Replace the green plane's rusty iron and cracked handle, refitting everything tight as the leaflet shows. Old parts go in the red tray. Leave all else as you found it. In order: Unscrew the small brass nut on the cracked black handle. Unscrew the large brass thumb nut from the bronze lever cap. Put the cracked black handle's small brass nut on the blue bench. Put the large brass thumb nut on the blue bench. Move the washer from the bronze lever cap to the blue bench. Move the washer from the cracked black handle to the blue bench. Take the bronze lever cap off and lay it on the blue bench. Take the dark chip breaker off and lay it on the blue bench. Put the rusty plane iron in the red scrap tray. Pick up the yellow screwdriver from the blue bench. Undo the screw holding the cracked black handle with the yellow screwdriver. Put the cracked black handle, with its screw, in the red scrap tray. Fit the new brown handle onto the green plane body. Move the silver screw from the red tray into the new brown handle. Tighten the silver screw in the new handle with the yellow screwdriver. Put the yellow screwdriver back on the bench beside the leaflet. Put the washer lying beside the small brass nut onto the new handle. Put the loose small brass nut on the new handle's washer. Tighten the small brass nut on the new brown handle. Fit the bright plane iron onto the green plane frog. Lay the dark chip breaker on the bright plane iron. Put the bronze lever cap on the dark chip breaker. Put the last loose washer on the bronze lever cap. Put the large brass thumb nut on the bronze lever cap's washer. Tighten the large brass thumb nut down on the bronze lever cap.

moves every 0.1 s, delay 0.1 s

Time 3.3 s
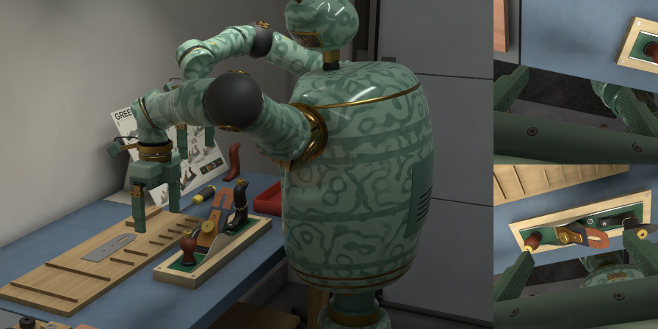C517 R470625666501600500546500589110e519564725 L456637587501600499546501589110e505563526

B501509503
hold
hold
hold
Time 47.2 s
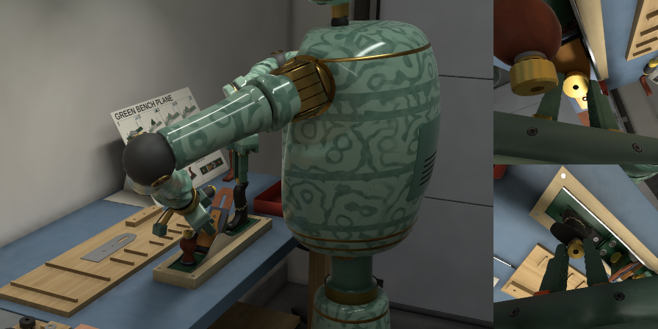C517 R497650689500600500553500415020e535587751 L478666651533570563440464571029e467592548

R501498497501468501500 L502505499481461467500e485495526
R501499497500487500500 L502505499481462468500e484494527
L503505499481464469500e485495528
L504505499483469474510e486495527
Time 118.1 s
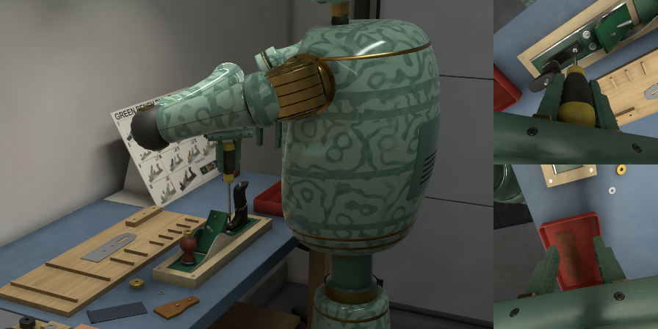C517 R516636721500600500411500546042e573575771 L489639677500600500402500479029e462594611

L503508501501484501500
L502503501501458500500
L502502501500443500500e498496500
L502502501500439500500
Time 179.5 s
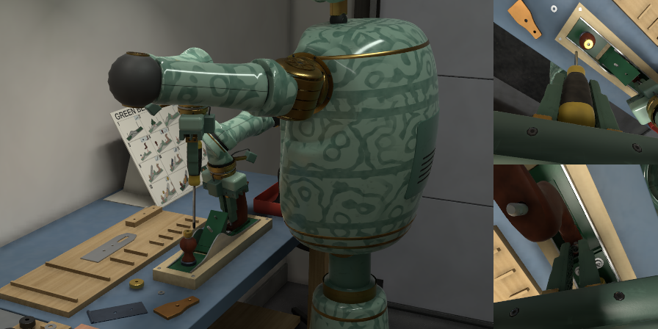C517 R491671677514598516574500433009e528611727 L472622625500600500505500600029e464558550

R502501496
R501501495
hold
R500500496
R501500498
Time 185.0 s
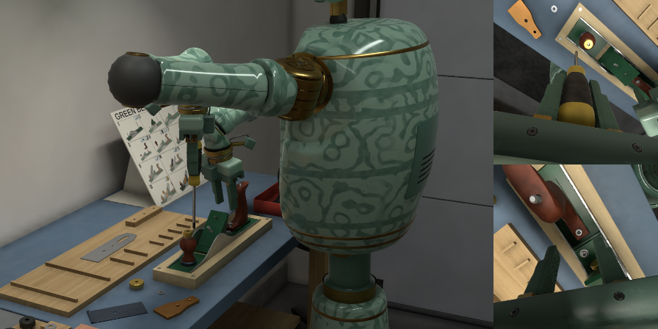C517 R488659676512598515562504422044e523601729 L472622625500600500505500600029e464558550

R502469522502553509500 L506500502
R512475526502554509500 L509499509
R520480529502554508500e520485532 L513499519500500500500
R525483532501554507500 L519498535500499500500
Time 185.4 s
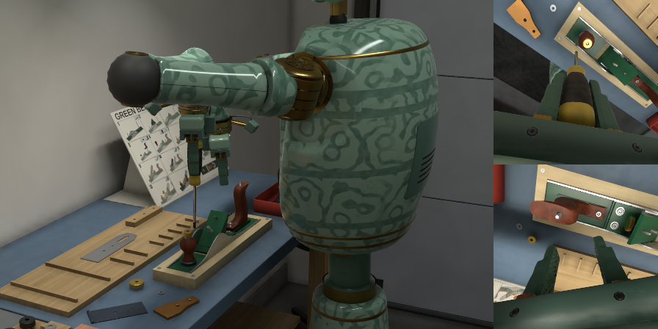C517 R488647687509599510491511401044e526585741 L472623626500600500505500600029e463557552

R527486532501553507500 L524498549500498499500
R529488532500553506500 L526498558500497499500
R531489530500554505500 L526500561501496499500
R534491529499554504500 L526504560
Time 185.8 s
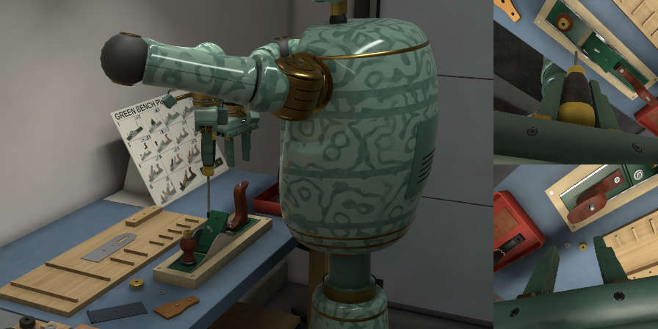C517 R497641701505600506422507438044e539576756 L480622643501600499502501600029e457551576

R535493528499553504500 L525510558502497499500e499521567
R534495527499550503500 L521519553502497499500e500532556
R531496524498545502500 L516526544501497499500
R525497516498534500500 L510525531501498500500
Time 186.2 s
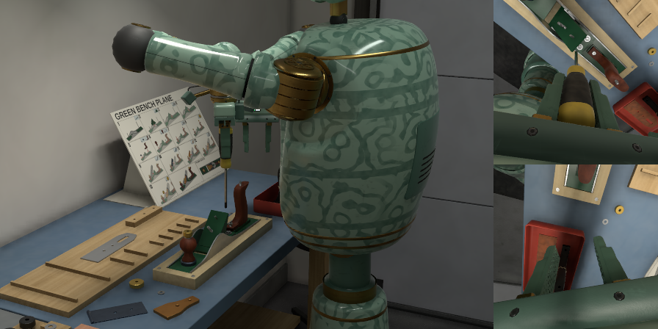C517 R509637714501600502401501510044e559570768 L489626667502600499497501600029e458552604

R518498509499521500500 L507518520
R511499501500509499500 L504509509
hold
R504501496
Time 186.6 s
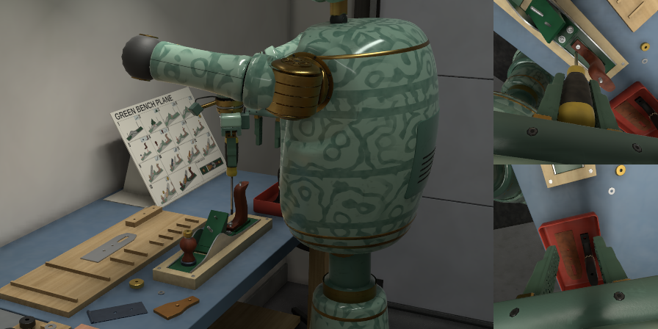C517 R516636721500600500411500546044e572569771 L491634676502600500496500600029e459558614

L503500501
L503501502
R504501496501499500500 L501506502500499500500
L500511502
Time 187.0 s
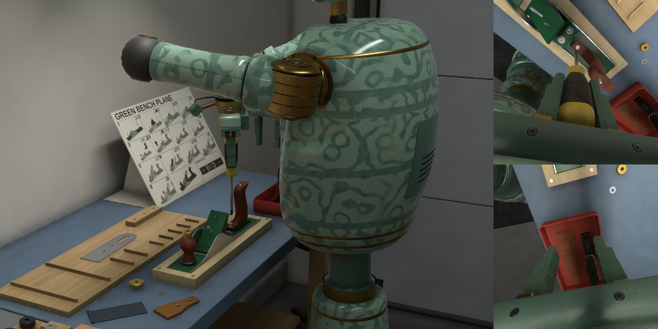C517 R516636721501600500411501546044e571569771 L491634676502600500496500600029e459558614

L500512501
L502511501
L503510501
L504509501501505500500
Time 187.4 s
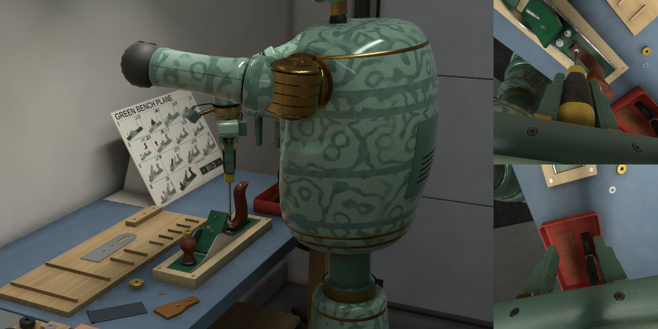C517 R516636720501600500411500546044e571569771 L490639676502600500495500600029e459561614

L503505501501526501500
L502505500501547501500e497532497
L501504501501558501500e498536497
L501504501501560501500e499533498
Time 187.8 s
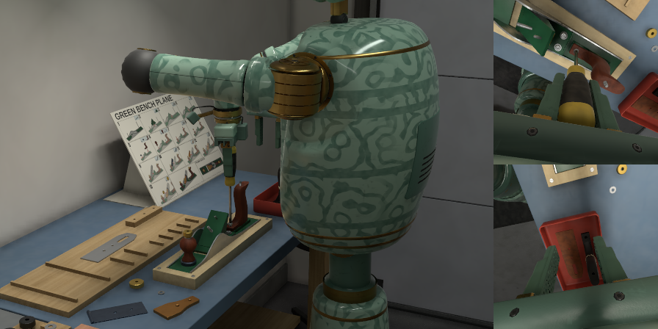C517 R516636720500600500411500546044e571569771 L490640676502600499528500596029e458566614

L501504501501560501500e500531498
L501504501502560502500e501532499
L501504501502560502500e501532497
L501504501502560502500e502531498
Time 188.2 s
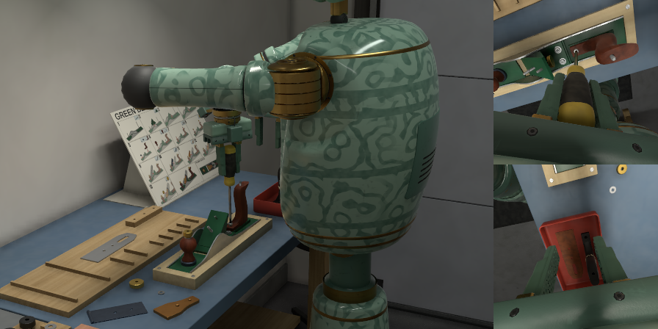C517 R516636720500600500411500546044e571569771 L490641676502600498591499542029e458573613

L501503502502561502500e503531499
L501503502501560502500
L501503503502560502500
L502503503502560502500
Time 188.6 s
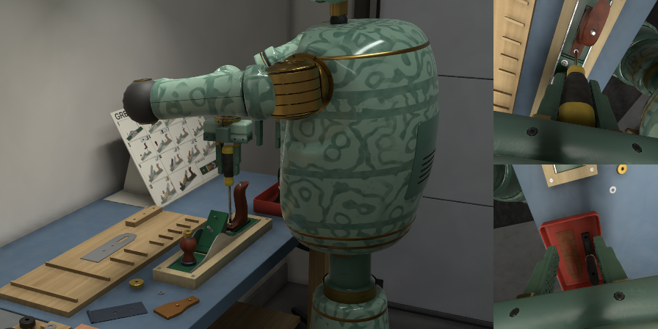C517 R516636720500600500411500546044e571569771 L489641676500600497591499459029e458580613

L502503503502560502500e506533497
L502503503502560502500
L502503502502560502500
L503503502503560501500
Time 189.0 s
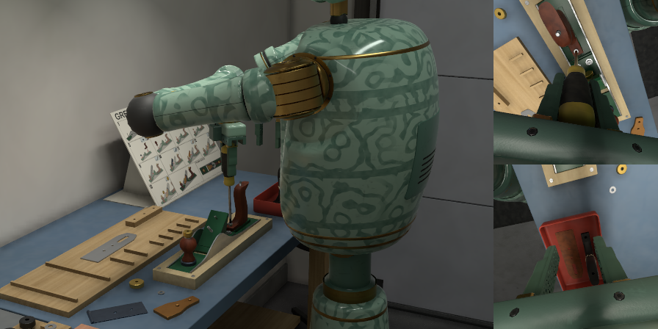C517 R516636720500600500411500546044e571569771 L489641677499600498528498404029e460588612

L503503502503560501500e510534496
L503503502502560502500
L503503502502561502500e512534497
L503503502502560501500
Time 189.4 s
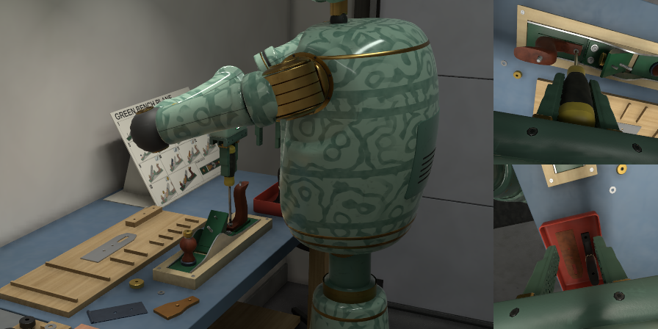C517 R516636720500600500411500546044e571569771 L490641677499600500446500416029e462595611

L503502502502560501500e515534499
L503502501502555501500
L503502501502534501500
L502502502501513501500
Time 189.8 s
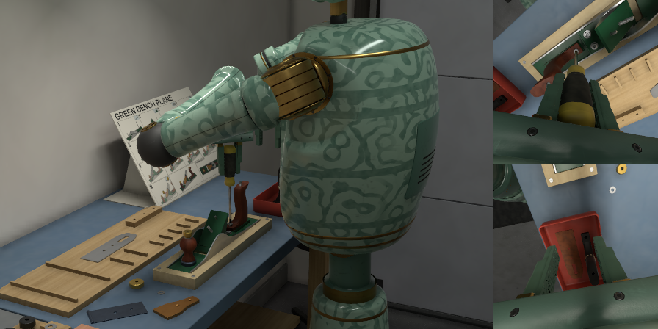C517 R516636720500600500411500546044e571569771 L490641677500600502401500483029e465603610

L502502502
hold
L502501502501501501500
L503496501501503501500
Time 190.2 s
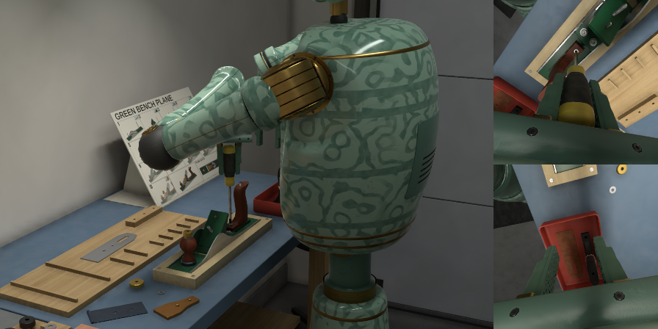C517 R516636720500600500411500546044e571569771 L490641677500600502400501495029e465604610

L503492502501498501500
L503491502501477501500
L503494502500454500500e497492503
L502497502500442500500e497491503
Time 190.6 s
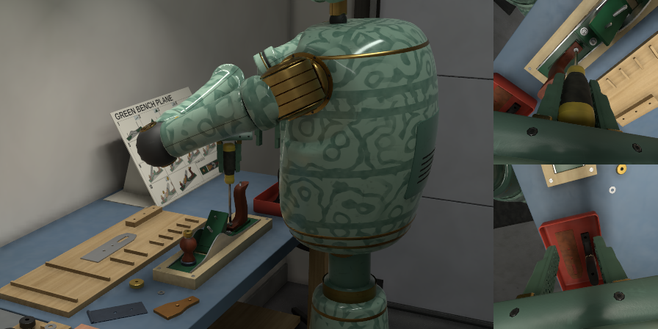C517 R516636721501600500411500546044e571569771 L490639677500600502401500484029e464601611

L502498502500440500500
L502498502500440500500
L502498502500440500500e498490502
L503499501500440499500
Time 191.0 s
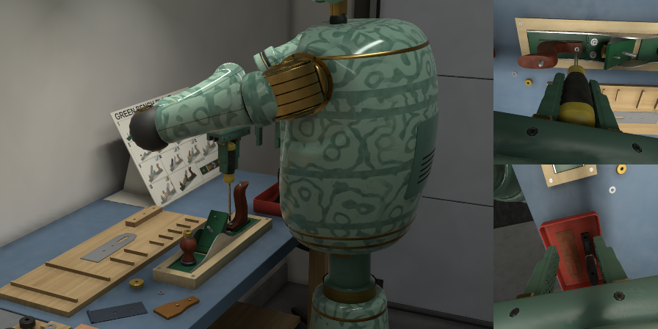C517 R516636721500600500411500546044e571569771 L489639677498600501446500416029e461592612

L503499501500440499500
L502499500499440500500e498491502
L502499500499440500500
L503499500500440500500
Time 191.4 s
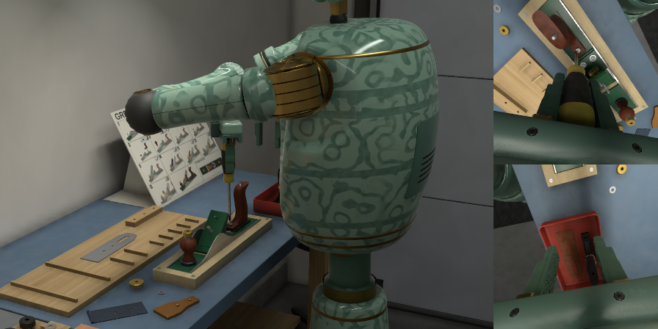C517 R516636720501600500411500546044e571569771 L489639677498600499529500404029e459584612

L503499500500440500500
L504499500500440499500e500494501
L504499500500440499500e500496500
L504500500499440499500e499496498
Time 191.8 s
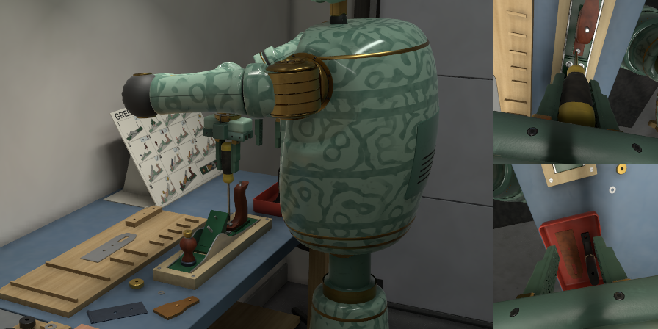C517 R516636720500600500411500546044e571569771 L489639677499600498592500460029e458576613

L504500500499440500500e500494501
L504499500499440500500e500494500
L504499500500440500500e500494500
L505500500500439500500e500495500
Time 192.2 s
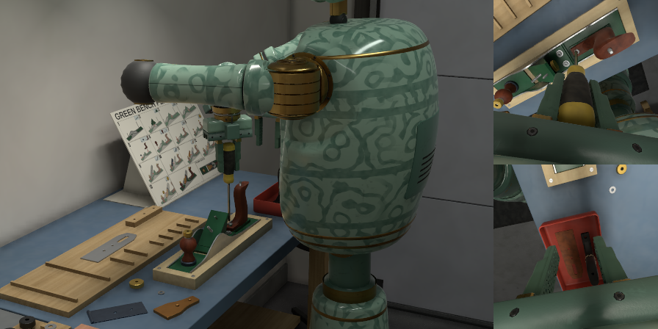C517 R516636721500600500411500546044e571569771 L489639676501600498590500544029e458569613

L505500500500440500500e500496500
L504499501500440500500
L504501501500445500500
L504506501500466500500
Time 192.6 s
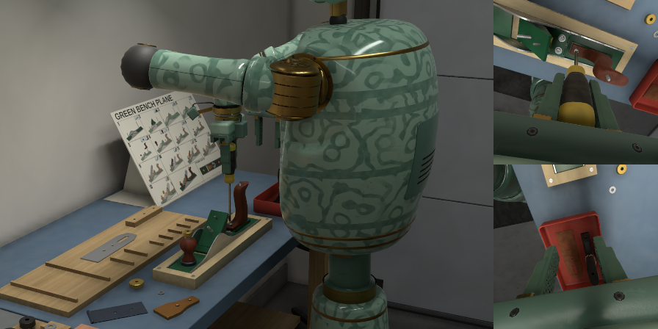C517 R516636721501600500411500546044e571569771 L490639676502600500525500597029e459561614

L504509501500493500500
L503508500500524500500
L501504500501547501500
L501503500501558501500
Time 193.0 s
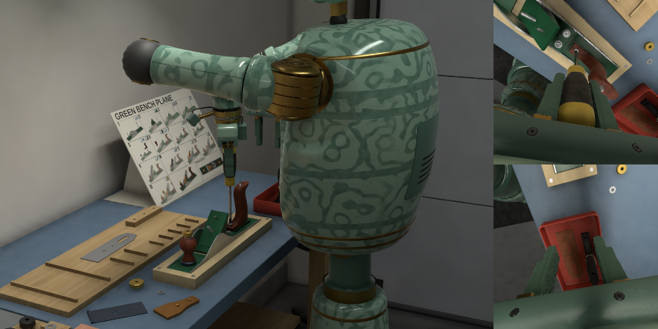C517 R516636720500600500411500546044e571569771 L490641676503600500509500600029e459561615

L501503501501560501500e497535497
L501503501501560502500
L501503501502561502500
L501503502502561502500
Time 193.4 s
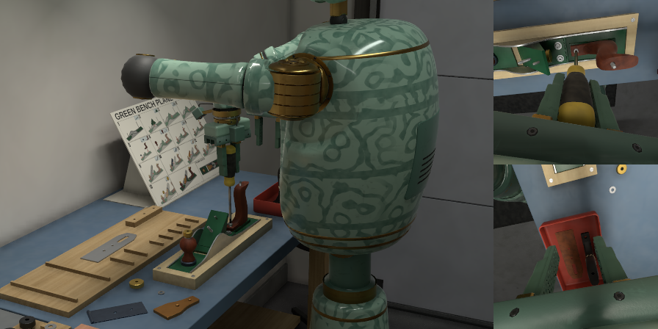C517 R516636720500600500411500546044e571569771 L490641676502600498580499560029e458568614

L500503502502561502500e501533498
L501503503502560501500
L501503503502560501500
L502503503503560502500
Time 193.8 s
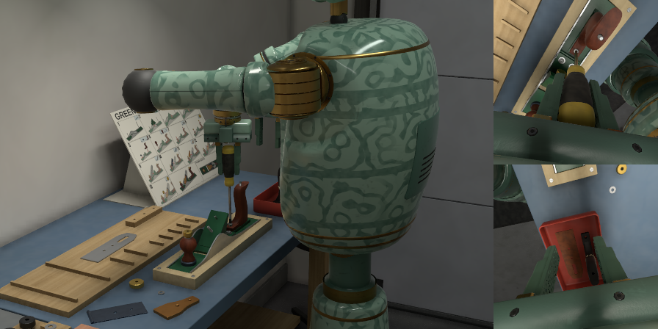C517 R516636720500600500411500546044e571569771 L489641676501600497598498479029e458575613

L502503503503561502500e503534496
L502503503503561501500
L502502503503561501500
L503502503503560501500
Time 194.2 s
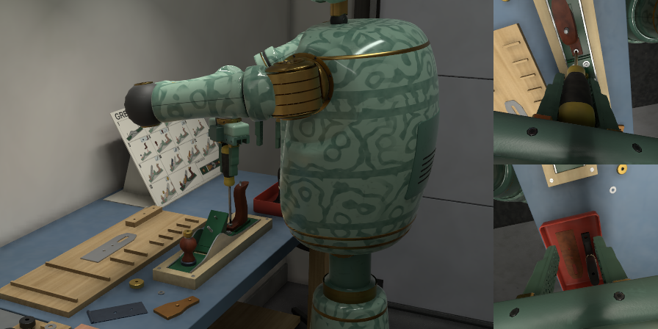C517 R516636720500600500411500546044e571569771 L489641677499600497548498412029e459582613

L503502503503560501500e507534495
L504502503503560501500
L504502502503561501500
L504502502503561501500e509534495
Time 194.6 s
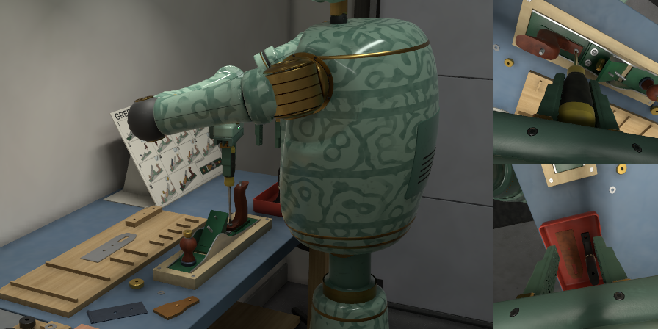C517 R516636720500600500411500546044e571569771 L490641677498600499465498406029e460590612

L504502502503561501500e511535495
L504502501502560501500e512534496
L503502501502555501500
L503501501502535500500
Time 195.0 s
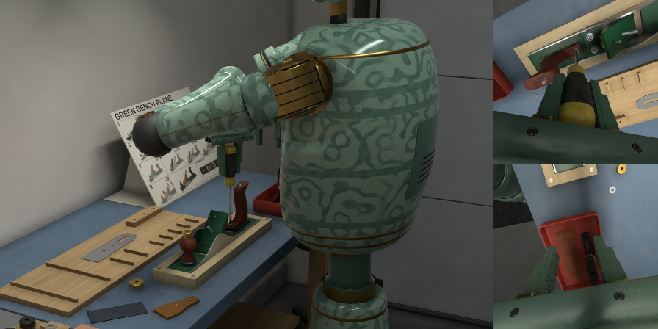C517 R516636720500600500411500546044e571569771 L490641677499600501406499465029e462598611

hold
hold
hold
L503496502501503501500
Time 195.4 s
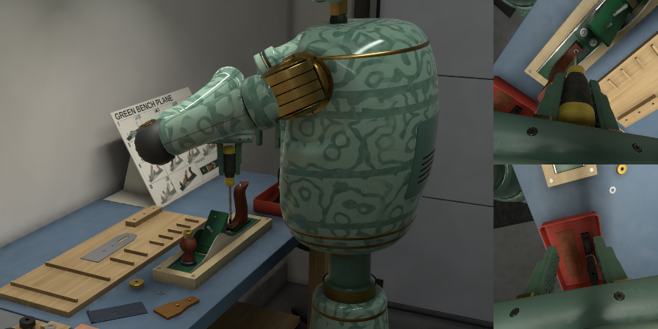C517 R516636720500600500411500546044e571569771 L490641677500600502400500494029e463601610

L503491502501501501500
L503491502501480500500
L503495502500456500500e498493503
L503498502500443500500e498491503
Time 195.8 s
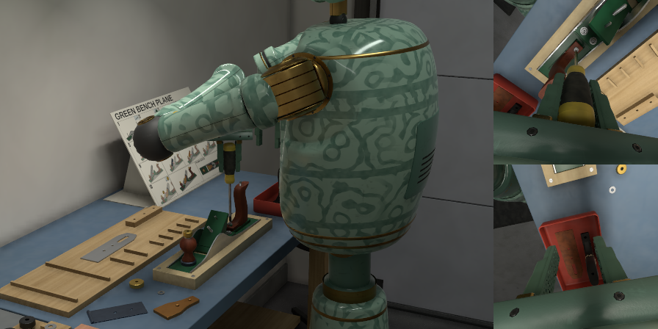C517 R516636721501600500411500546044e571569771 L490639677500600503401500486029e462598611

L502499502500441500500
L502498502500440500500
L502498502499440499500e498490503
L502499501499440499500
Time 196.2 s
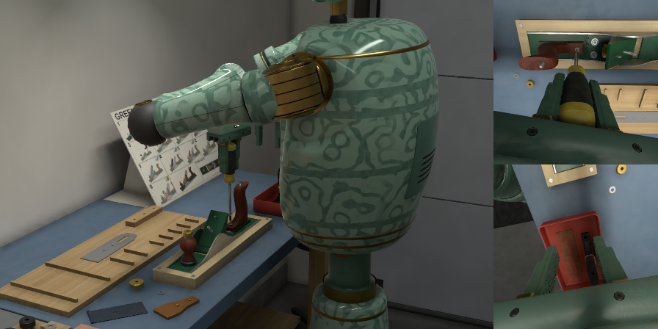C517 R516636721500600500411500546044e571569771 L490639677498600502444500417029e460590612

L502500500500440500500
L502499501500440500500e499492501
L503498500500440500500
L503499500499439499500
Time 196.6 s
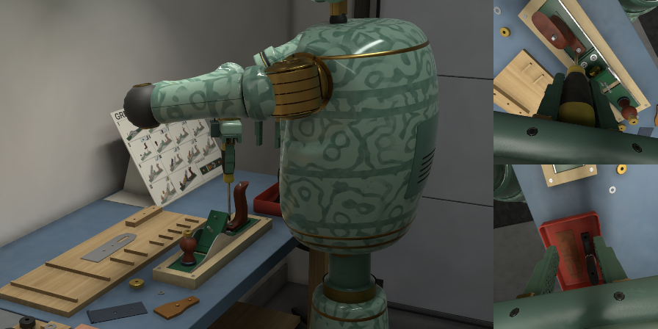C517 R516636721500600500411500546044e571569771 L489639677498600500527500404029e459581613

L503499500499440500500e499493500
L503499500499440500500
L503500499500440500500
L503500499500440500500
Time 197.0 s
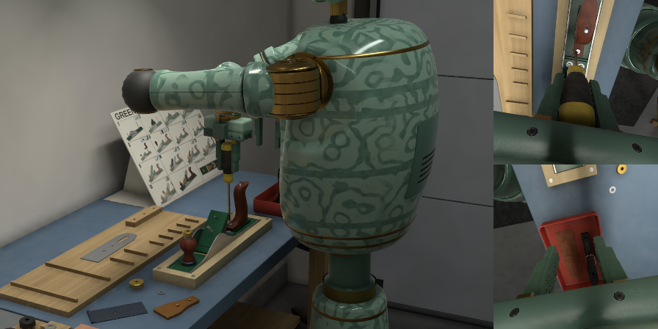C517 R516636721501600500411500546044e571569771 L489639677499600498591500458029e458573614

L504499499500440499500e500496500
L505499500500440499500e500497500
L505500500499439500500e500497500
L504499501499439500500
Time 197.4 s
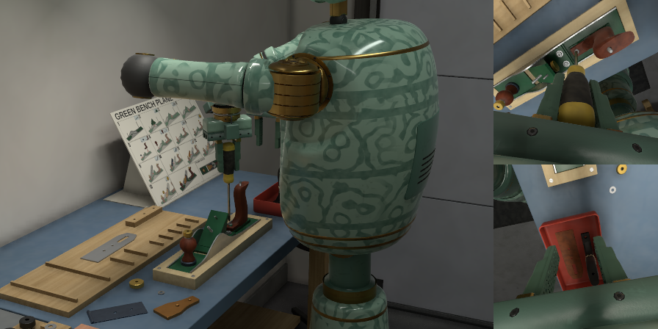C517 R516636720501600500411500546044e571569771 L489639676501600498591500542029e458566614

L504499501500440500500
L505500500500441500500
L505501500500444500500
L504506501500464500500
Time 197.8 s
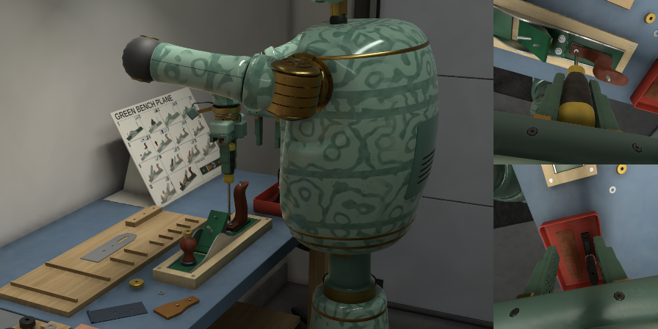C517 R516636721500600500411500546044e571569771 L490639676502600499527500596029e460557615

L503510501500490500500
L503508500500521500500
L502504500501545501500
L501503500501558501500e493536494
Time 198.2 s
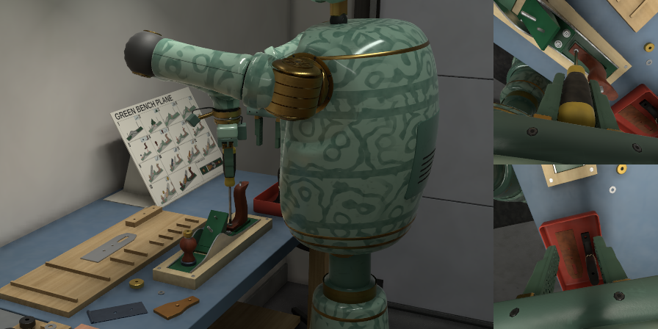C517 R516636721500600500411500546044e571569771 L490641676503600500507500600029e460557615

L501503500501561501500
L501503501501561502500
L501503501502561502500
L500503502502560502500e498534497
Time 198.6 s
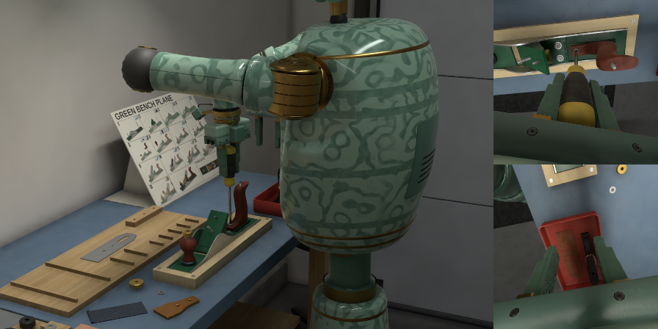C517 R516636720500600500411500546044e571569771 L490641676503600498579499561029e459565614

L500503502502560502500
L500503503502560502500
L501503503502561502500
L501503503503561502500e501533496
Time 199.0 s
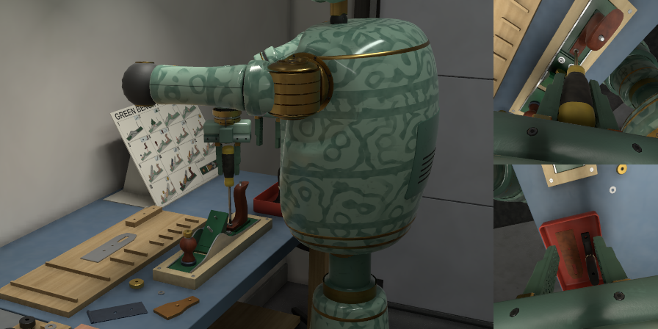C517 R516636720500600500411500546044e571569771 L489641676501600497598498481029e458572614

L502502503503560502500
L502502503503560501500
L502502503503561501500e503534495
L503502503503561501500
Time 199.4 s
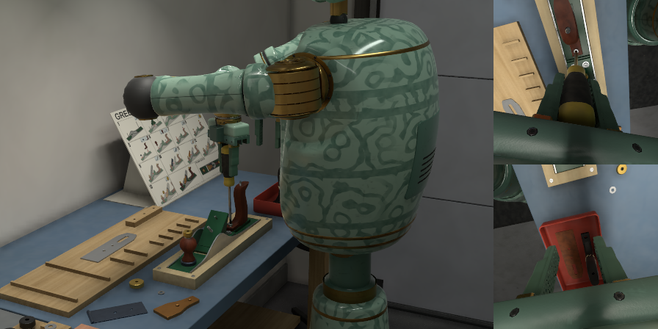C517 R516636720500600500411500546044e571569771 L489641677499600497550498414029e459579614

L503502503503561501500
L504502503503561501500
L504502502503561501500e507534494
L504502502503561501500e508535493
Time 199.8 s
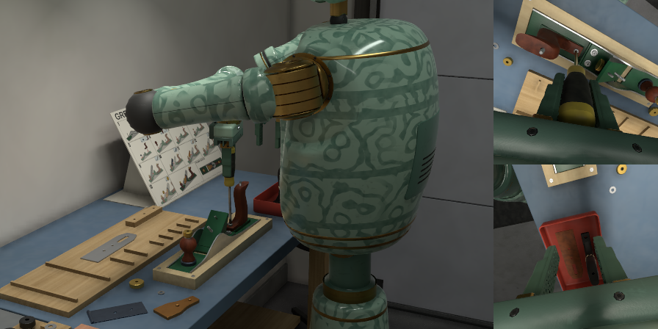C517 R516636720500600500411500546044e571569771 L489641677498600499467498405029e459586613

L504502502503560500500e508534493
L504502501503560500500e509533495
L504501501502557501500e509531495
L503501501502537501500
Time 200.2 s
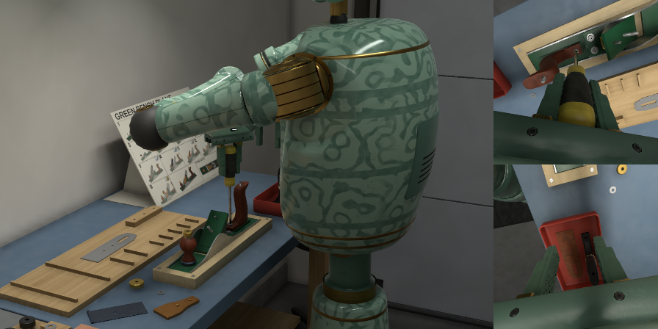C517 R516636720500600500411500546044e571569771 L490641677499600501407500462029e461594611

L503501501502515500500
hold
L503501502501501501500
hold
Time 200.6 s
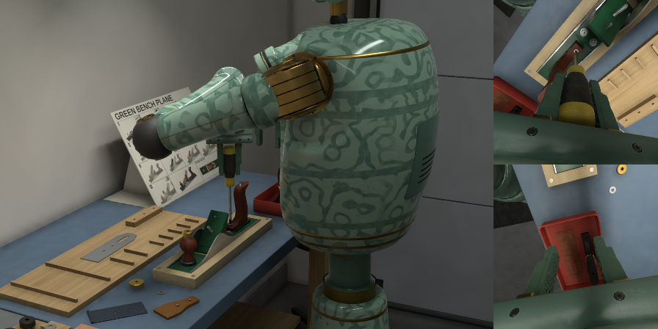C517 R516636720500600500411500546044e571569771 L490641677500600502400500494029e462598610

hold
L503496502501503500500
L503491501501501500500
L503491502501480500500
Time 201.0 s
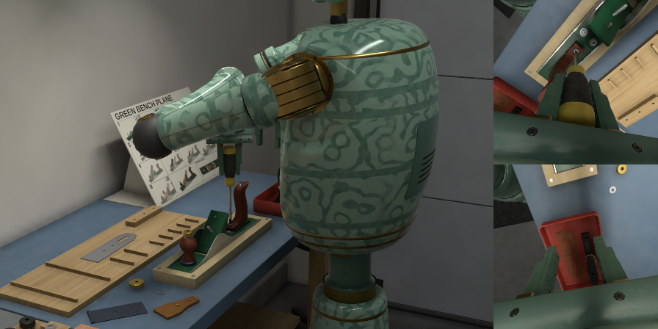C517 R516636720500600500411500546044e571569771 L490641677500600502400500496029e462598610

L503495502500456500500
L502498502499443500500e498490503
L502498502500440500500
L502499502500440500500
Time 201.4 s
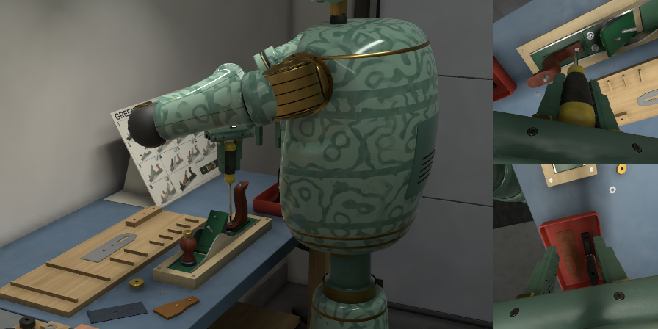C517 R516636721500600500411500546044e571569771 L490639677499600502415500448029e460591611

L502499501500440500500e499491503
L502499501499440500500
L503499501499440500500
L503499501500440499500
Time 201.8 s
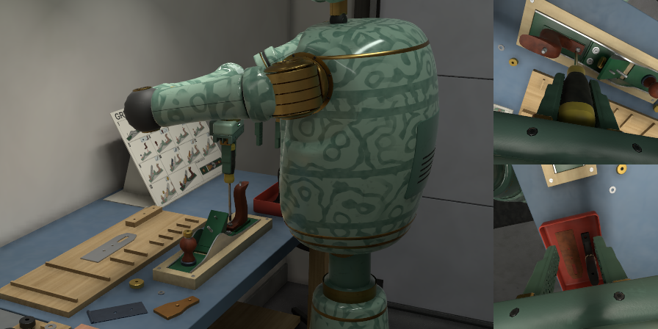C517 R516636720501600500411500546044e571569771 L489639677498600500484500401029e459583612

L502499500500440499500e499495499
L502499499499440500500
L503499499499440500500
L504499500500440500500
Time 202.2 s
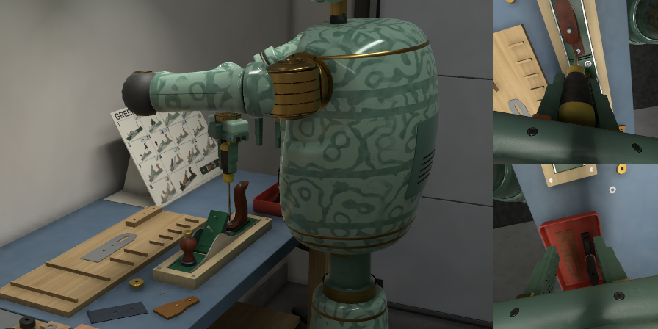C517 R516636720501600500411500546044e571569771 L489639677499600498565500424029e458574613

L504500500500440500500e500495500
L504500499499440499500e500498500
L503500499499440499500e500498500
L503499500500440500500
